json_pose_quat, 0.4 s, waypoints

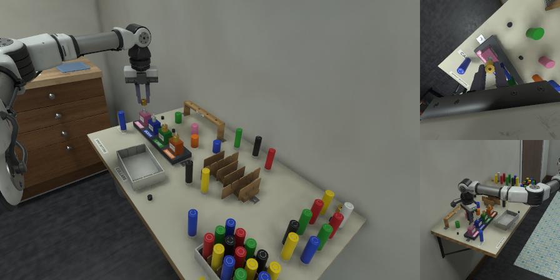R 691 417 126, -1 1 -100, 90 -43 -1, 20. Base. Camera 323 -357 521, 57 60 -56, 76 -65 7
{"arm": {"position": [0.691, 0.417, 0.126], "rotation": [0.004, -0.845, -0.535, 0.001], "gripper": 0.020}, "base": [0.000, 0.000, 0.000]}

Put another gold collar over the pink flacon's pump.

{"arm": {"position": [0.691, 0.417, 0.109], "rotation": [-0.002, -0.845, -0.535, -0.001], "gripper": 0.000}}
